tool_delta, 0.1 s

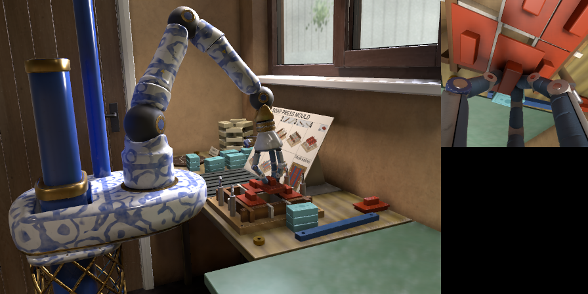R 151 359 1152, 11 98 -15, 97 -8 23, 14, tips 0 -26 147, 10 5 143, -4 6 146. Base. Camera 468, -1 21 98, 100 4 0

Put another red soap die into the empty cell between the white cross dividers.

R501494508501500503486t500517493i498495498m506484493 B500500500
